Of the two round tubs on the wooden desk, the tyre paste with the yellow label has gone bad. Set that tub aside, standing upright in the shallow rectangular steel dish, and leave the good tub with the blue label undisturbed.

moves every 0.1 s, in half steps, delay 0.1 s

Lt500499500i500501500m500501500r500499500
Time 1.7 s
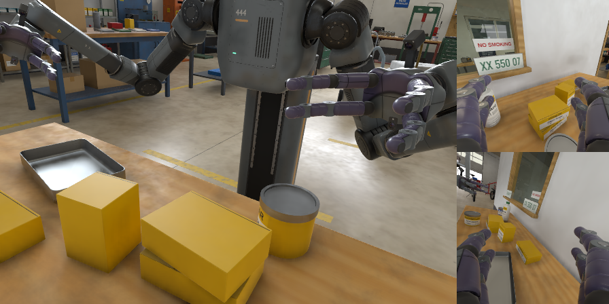C524 R381528430540507409415467460151t522413676i522587676m478587676r478413676e424565563 L539525351414507450450509586151t522588676i522412676m478412676r478588676e619578471

L502506504501500499500t500495500i500505500m500505500r500495500
L505516510503500497500i500505500m500505500r500495500
L508528521507500493500t500496500i500505500m500505500r500495500
L513540533509502487500t500497500i500505500m500505500r500495500
L517548540513502482500t500497500r500497500
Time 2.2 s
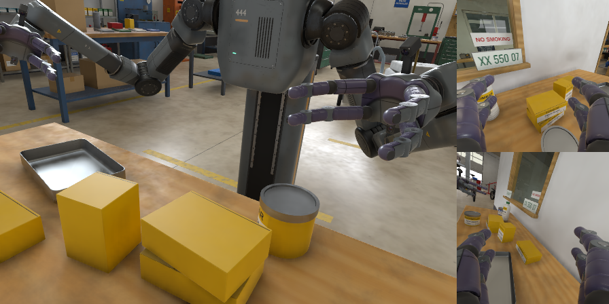C524 R381528430540507409415467460151t522413676i522587676m478587676r478413676e424565563 L540530355414512450451508587144t522582676i522419676m478419676r478581676e621577474

L520552546517502478500i500499500m500499500r500501500
L523552549519502474500t500494502i500510502m500510502r500490502
L523548549520504472500t500499500i500500499m500500499r500499500
L522548550522504474500t500495501i500510502m500510502r500491502
L522550550520502475500t500502499i500495499m500495499r500504499
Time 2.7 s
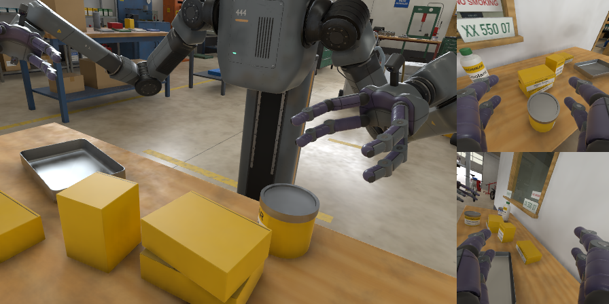C524 R381528430540507409415467460151t522413676i522587676m478587676r478413676e424565563 L546545368419539456454504589133t522577677i522425677m478425677r478575677e631570484

L516550545517502478500i500496499m500496499
L509550535515504481500
L499542521509504487500
L492532506505502491500
L493518499
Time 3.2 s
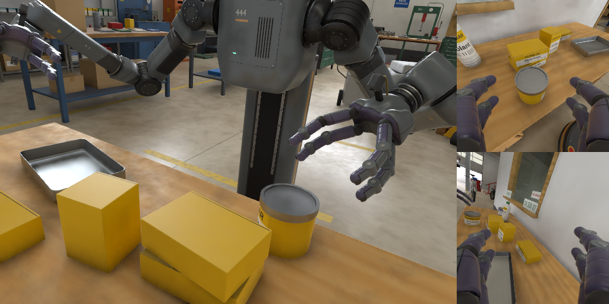C524 R381528430540507409415467460151t522413676i522587676m478587676r478413676e424565563 L549558377426557463456500590138t522578676i522422676m478422676r478578676e637563491

L497506497501500499500
L500500500
hold
Lt500498500i500501500m500501500
L496506496t500494500i500505500m500505500r500496500
L487516488i500505500m500505500
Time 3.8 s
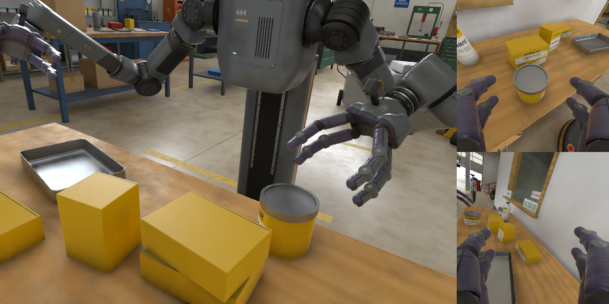C524 R381528430540507409415467460151t522413676i522587676m478587676r478413676e424565563 L548560377427558464456500590137t522578676i522422676m478422676r478578676e638563490

L474534481i500505500m500505500
L461552475i500505500m500505500r500496500
L455562472t500499500i500505500m500505500
L455562475t500498500i500505500m500505500r500496500e486518477
L462550482500498500500t500497500i500505500m500505500r500496500e485516484
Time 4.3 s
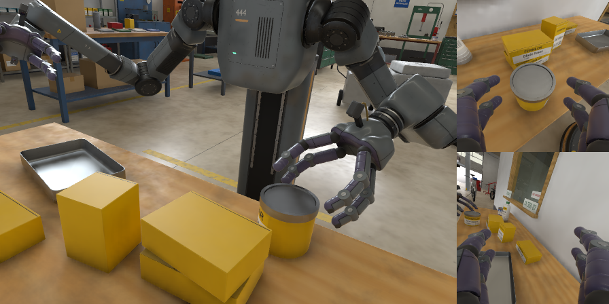C524 R381528430540507409415467460151t522413676i522587676m478587676r478413676e424565563 L540571372427558464456500590123t522572676i522430676m478430676r478572676e637564484

L475534488t500497500i500505500m500505500
L487518493t500497500i500505500m500505500r500496500
L494506497t500497500i500506500m500506500r500496500
Lt500496500i500506500m500506500r500496500
Lt500496500i500506500m500506500r500496500
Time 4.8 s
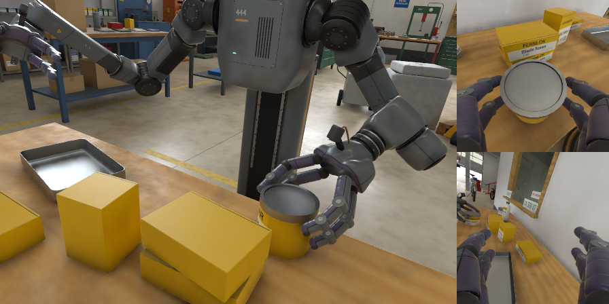C524 R381528430540507409415467460151t522413676i522587676m478587676r478413676e424565563 L534579368427558464455500589111t522568676i522437676m478437676r478566676e635567481

Lt500496500i500506500m500506500r500496500
Lt500496500i500506500m500506500r500496500
Lt500496500i500505500m500505500r500496500
Lt500496500i500500501m500501500r500496500
Lt500496500r500496500
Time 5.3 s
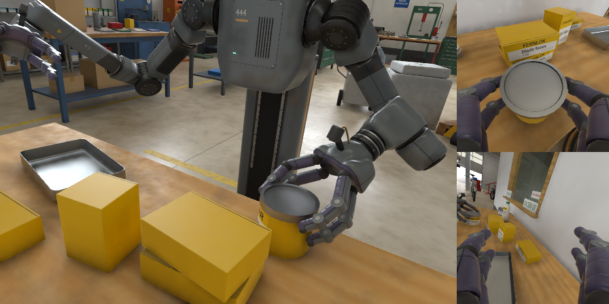C524 R381528430540507409415467460151t522413676i522587676m478587676r478413676e424565563 L534579368427558463455500589098t522561676i522444676m478445676r478561676e635567481

Lt500496500r500496500
Lt500496500r500496500
Lt500501500i500499500r500496500
Lt500500499i500500499m500502501r500499500
Lt500486499i500521498m500522498r500480498
Lt500472497i500540493m500541493r500461493
Lt500464494i500550488m500552486r500449487
Lm500550487r500450488
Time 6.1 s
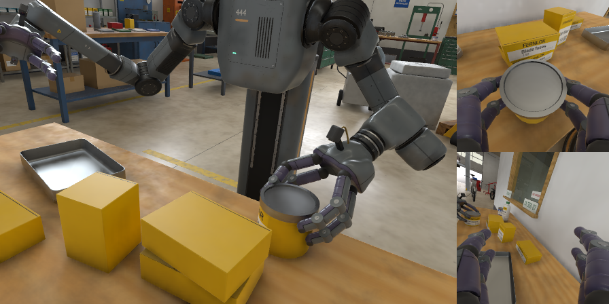C524 R381528430540507409415467460151t522413676i522587676m478587676r478413676e424565563 L534579368427558463455500589090t522555676i522446676m478447676r478554676e635567481

Lm500550487
hold
L500492500m500551487
L497480503
L483464509
L465454520500502500500
L443454532500506500500
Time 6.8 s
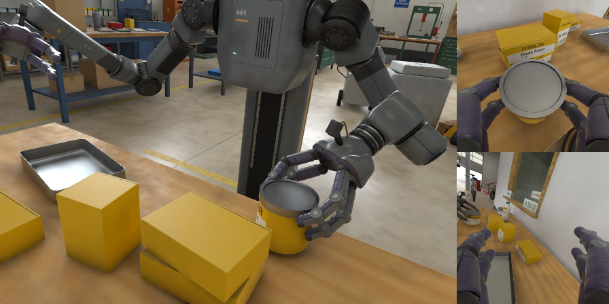C524 R381528430540507409415467460151t522413676i522587676m478587676r478413676e424565563 L532576369427558464455500589090t522554675i522445676m478446676r478554676e635567479

L423464543499508501500e493508463
L411476546499512501500e485512457
L406482549499514501500e484510447
L404486548501516501500e479510440
L404490548501516501500e472512436
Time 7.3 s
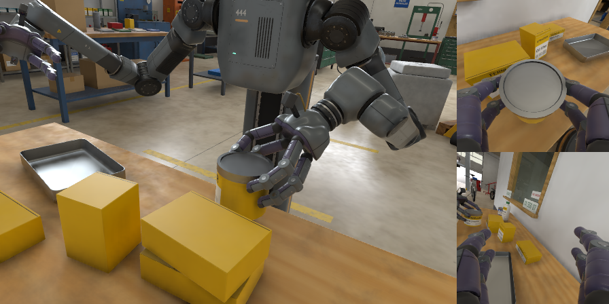C524 R381528430540507409415467460151t522413676i522587676m478587676r478413676e424565563 L511568380425558470463500593090t522554675i522445676m478446676r478554676e633568467

L403492547499516501500e462516435
L403492547499518501500e452520437
L401492545501518501500e440522442
L403494544501514501500e431524448
L401494542499512501500e425526455
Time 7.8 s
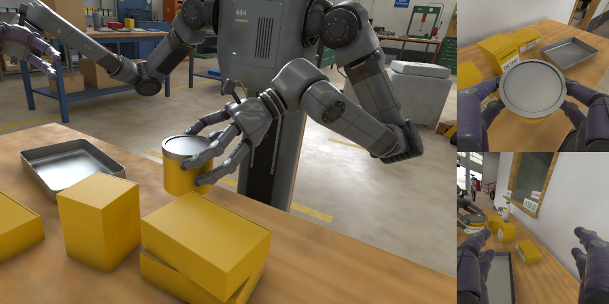C524 R381528430540507409415467460151t522413676i522587676m478587676r478413676e424565563 L484567393421559482477500597090t522554675i522445676m478446676r478554676e621573450

L400494544499512501500e416526461
L398492542500510503500e411522470
L400494541501508501500e407520477
L398492540501506501500e404516480
L398492540e405512486
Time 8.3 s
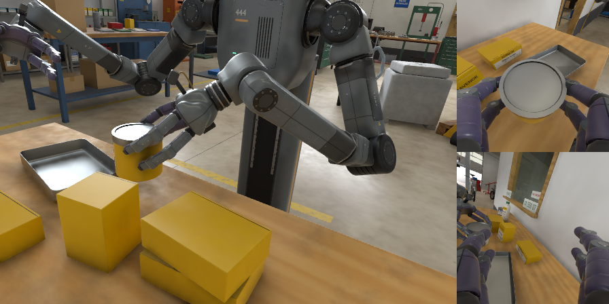C524 R381528430540507409415467460151t522413676i522587676m478587676r478413676e424565563 L456566405420559489486500599090t522554675i522445676m478446676r478554676e598579440

L398492537499504501500e406508490
L401492534e408504494
L412492528500504503500e419500496
L427492523500504503500e433496499
L446494518
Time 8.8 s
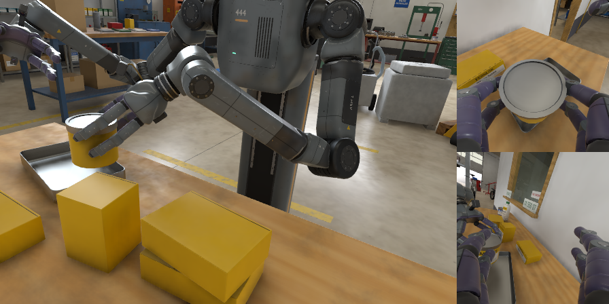C524 R381528430540507409415467460151t522413676i522587676m478587676r478413676e424565563 L429566414419559492490500599090t522554675i522445676m478446676r478554676e573581437

L462494511501502501500
L480494506
hold
L500496500499500501500
hold
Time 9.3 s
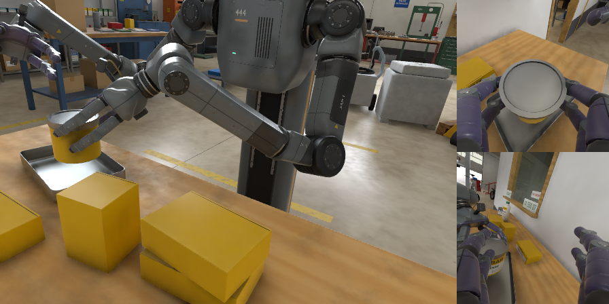C524 R381528430540507409415467460151t522413676i522587676m478587676r478413676e424565563 L420565417419559493491499600090t522554675i522445676m478446676r478554676e565579436

L501496501
L496500504
L489510506
L482524508
L478538509e495506517
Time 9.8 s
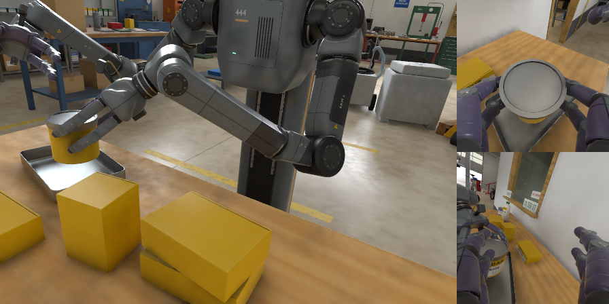C524 R381528430540507409415467460151t522413676i522587676m478587676r478413676e424565563 L418566417419558493491500600090t522554675i522445676m478446676r478554676e564580436

L482542508e499508518
L490538505e505508513
L497528503e509506508
L500518500e509504505
L503508500e506502503
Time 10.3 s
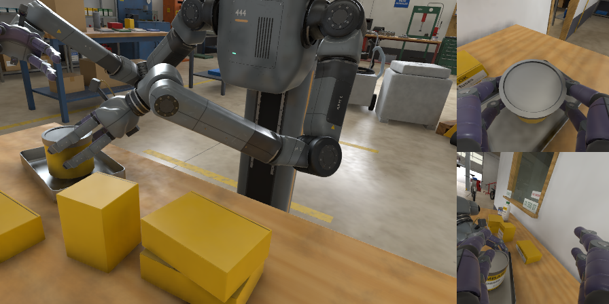C524 R381528430540507409415467460151t522413676i522587676m478587676r478413676e424565563 L414577419419558493491500600090t522554675i522445676m478446676r478554676e564581440

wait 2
Lt500468495i500547489m500549488r500453489
L500502500t500485499i500523498m500524498r500477498
L500500500t500501500i500500501m500500501r500500501
Lt500502500i500499500m500499500r500501500
L500498500t500502500i500498500m500498500r500502500
L500496500t500503500i500497500m500497500r500503500
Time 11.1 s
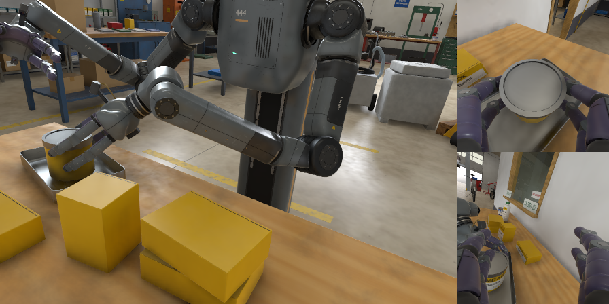C524 R381528430540507409415467460151t522413676i522587676m478587676r478413676e424565563 L414578419419558493491500600095t522557675i522443676m478444676r478556676e564581440

L501494499t500508500i500492500m500492500r500508500
L510486501t500516500i500484500m500483500r500516500
L520476502i500487500m500486500
L536460503t500507500
L551442504e524500492
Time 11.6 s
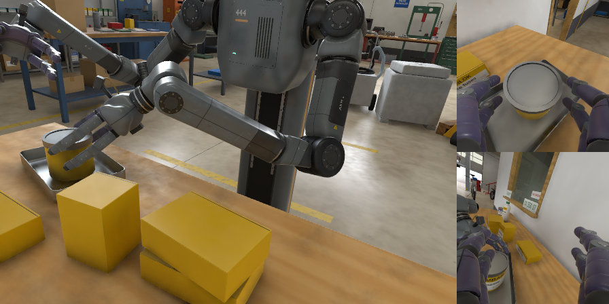C524 R381528430540507409415467460151t522413676i522587676m478587676r478413676e424565563 L417574419419558493491500600125t522573676i522428677m478428676r478571676e566581439

L564432504500502500500e527498492
L568428506e528496488
L563434506e523494486
L554444506e518494487
L538460503e509496490
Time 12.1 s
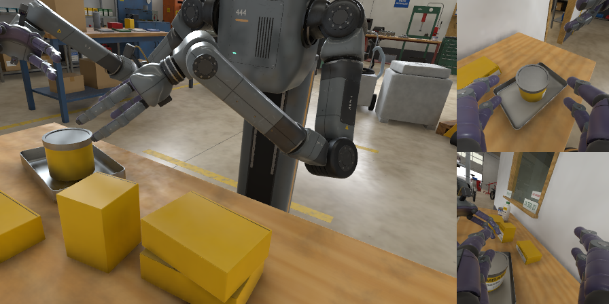C524 R381528430540507409415467460151t522413676i522587676m478587676r478413676e424565563 L434556420418557493492500600126t522573676i522427676m478427676r478572676e573580436

L526474502
L511486500
hold
hold
hold
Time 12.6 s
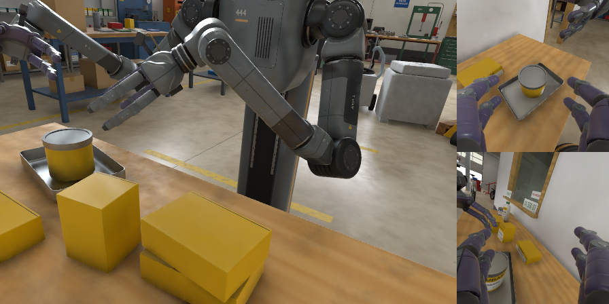C524 R381528430540507409415467460151t522413676i522587676m478587676r478413676e424565563 L438551421419558493492500600126t522573676i522427676m478427676r478572676e575580434

hold
hold
hold
hold
hold
